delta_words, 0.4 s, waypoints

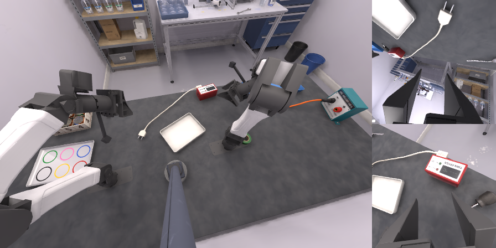R 197 511 500, -59 78 20, 50 16 85, 75. L -267 455 312, 33 73 60, -94 23 25, 53. Camera 628, 0 87 49, 100 0 0

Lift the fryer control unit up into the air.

R left 15 down 1 away 8 tipaway 1 ccw 10 tipright 13 L right 63 up 16 away 21 tipnear 10 cw 4 tipright 9 close 6
